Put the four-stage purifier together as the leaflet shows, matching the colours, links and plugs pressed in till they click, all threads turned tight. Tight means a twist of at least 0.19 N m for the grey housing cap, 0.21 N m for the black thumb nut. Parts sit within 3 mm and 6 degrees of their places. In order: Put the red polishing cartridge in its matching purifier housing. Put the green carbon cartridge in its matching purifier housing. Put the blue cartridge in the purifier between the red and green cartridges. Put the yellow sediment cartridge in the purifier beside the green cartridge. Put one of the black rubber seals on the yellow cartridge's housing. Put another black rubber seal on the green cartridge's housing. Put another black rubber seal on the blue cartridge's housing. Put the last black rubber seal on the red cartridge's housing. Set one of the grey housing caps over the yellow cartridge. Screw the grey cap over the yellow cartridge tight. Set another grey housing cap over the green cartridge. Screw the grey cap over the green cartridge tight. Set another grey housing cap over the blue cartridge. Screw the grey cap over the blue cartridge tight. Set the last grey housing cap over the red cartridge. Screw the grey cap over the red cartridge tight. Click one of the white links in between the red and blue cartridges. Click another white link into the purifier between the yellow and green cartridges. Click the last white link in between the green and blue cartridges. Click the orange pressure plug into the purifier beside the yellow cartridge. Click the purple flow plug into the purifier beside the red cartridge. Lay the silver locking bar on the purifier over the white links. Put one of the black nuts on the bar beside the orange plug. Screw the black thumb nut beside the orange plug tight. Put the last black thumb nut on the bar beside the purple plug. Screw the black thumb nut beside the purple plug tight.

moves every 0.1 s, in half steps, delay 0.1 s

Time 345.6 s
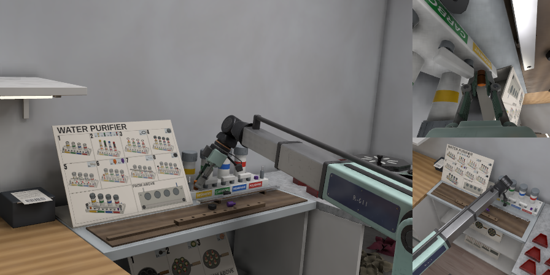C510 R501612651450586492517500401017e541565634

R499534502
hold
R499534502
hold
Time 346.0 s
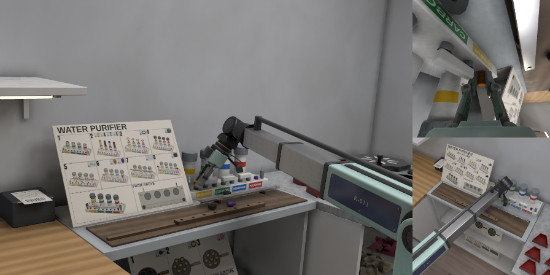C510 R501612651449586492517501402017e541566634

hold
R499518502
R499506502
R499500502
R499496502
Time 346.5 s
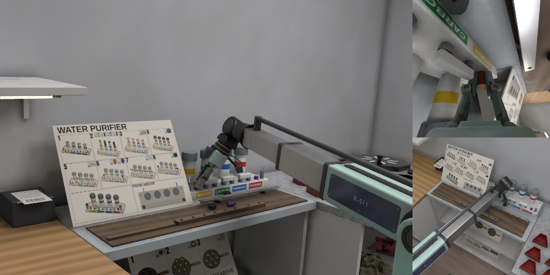C510 R501613651450586491517500402017e541566634

R499494502
hold
hold
R499498502500500500510
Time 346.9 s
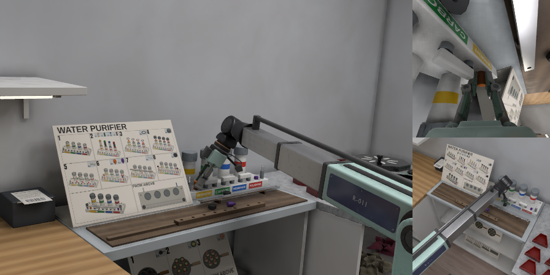C510 R501612651451587491518500402017e540565634

R499500502
hold
R501502503
hold
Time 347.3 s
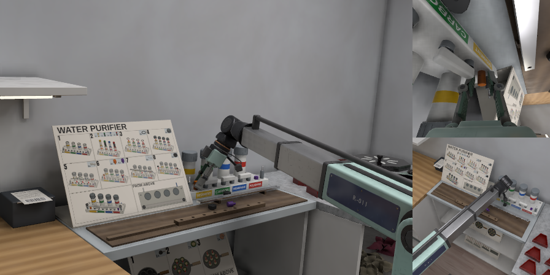C510 R501612651451587491518500402027e540565634

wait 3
R503480499
R504460495502500496500
R515452485509498480500
R528460471516496459500
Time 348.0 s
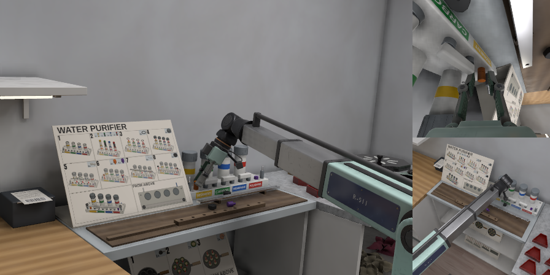C510 R502608651454588492518501402027e540560633

R547478453526492431500
R563492440534488408500
R572496429536484392500
R577496424537484385500
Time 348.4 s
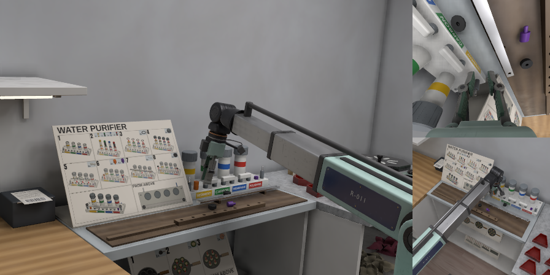C510 R511605642497600507526507404027e526553618

R579494425533486384500
R573494427532486387500
R561506439525490402500
R546518450519492421500
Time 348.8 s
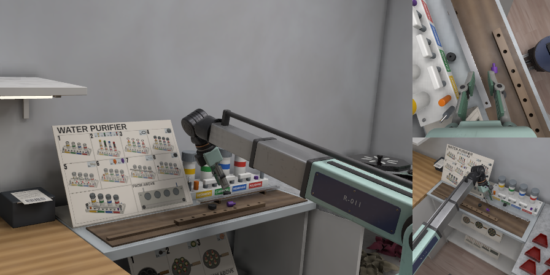C510 R523605630554580526538504407027e509562597

R529534469512496448500
R514540482506498472500
R507532494
hold
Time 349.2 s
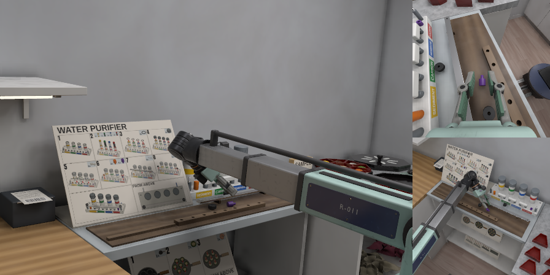C510 R527611626570564531540500408027e505575591

hold
hold
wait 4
R498518499
R499534497500498500500
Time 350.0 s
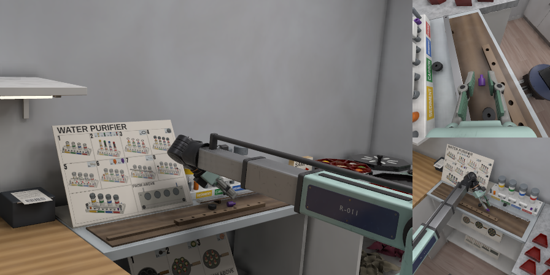C510 R527611626570564531540500408027e504576591

R498544499
R500540500
R500526500500498500500
hold
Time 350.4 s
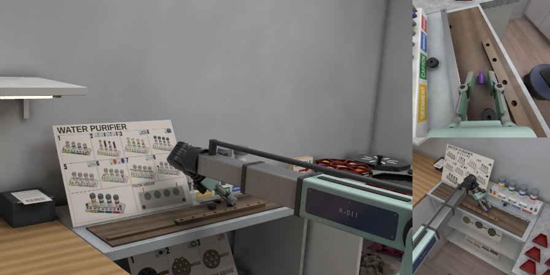C510 R527618626570564531541500409027e505582591

hold
R500502500
R500502500500500500473
hold
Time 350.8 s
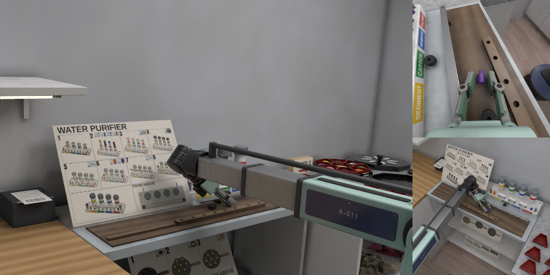C510 R527619626570564532541500409027e505582590

hold
hold
hold
hold
R500484500
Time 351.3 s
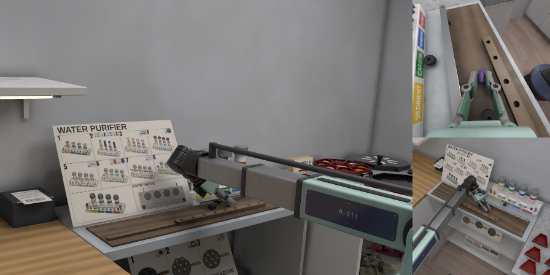C510 R527619626570564532541500409016e505582590

R501466503502502501500
R506446516512510507500
R512432532523520517500
R523412558544534530500
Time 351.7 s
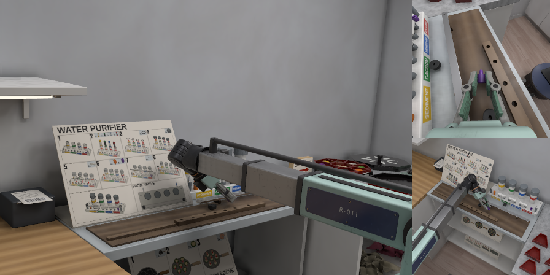C510 R527612628569565532537506407016e506576592

R531396579560548542500
R540396598573562552500
R543410611581570559500
R547440617582576562500
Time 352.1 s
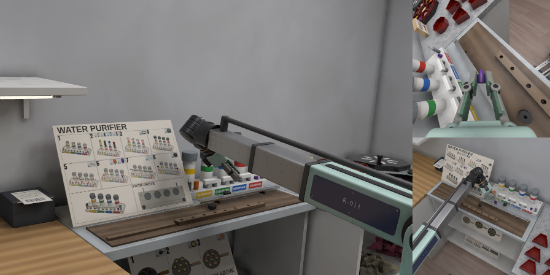C510 R533596643561570537500547411016e514559603

R548466619582580566500
R548486619581582570500
R548498619577582573500
R548506619574584576500
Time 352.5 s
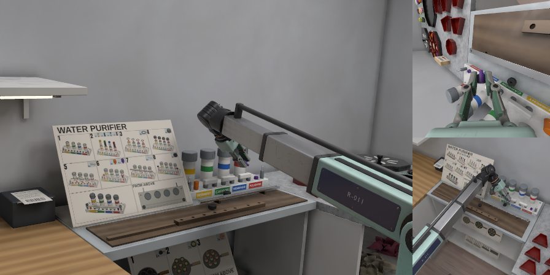C510 R540591660553573543450568446016e522554614

R548514619570584579500
R548534619567586582500
R545554616563584580500
R541566605553576573500
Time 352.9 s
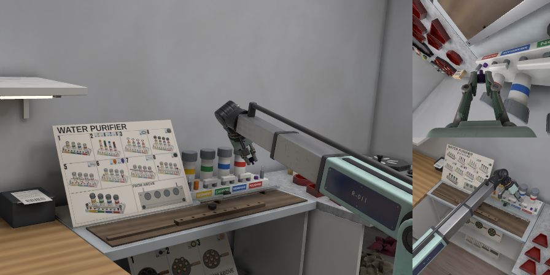C510 R549596682541576550409539514016e538556632

R535566590544564565500
R527554564531548549500
R518538543521532533500
R508520521512518518500
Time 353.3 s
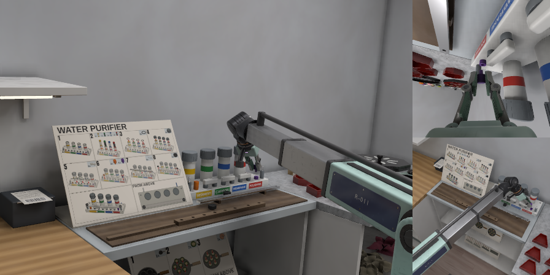C510 R554605695533577555412505547016e546564641

hold
hold
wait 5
R500506500
R501512503
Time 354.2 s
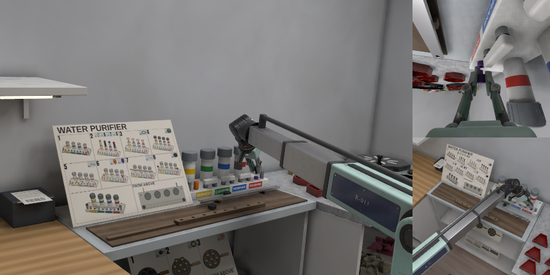C510 R554606696533577555414500550016e546565642

R501516503
R500514500
R500514500
R500512500
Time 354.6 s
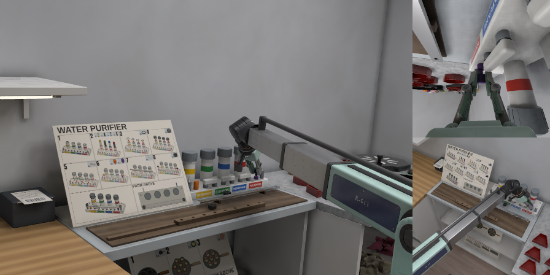C510 R555609696533577555414500550016e546567642

R500510500
hold
hold
hold
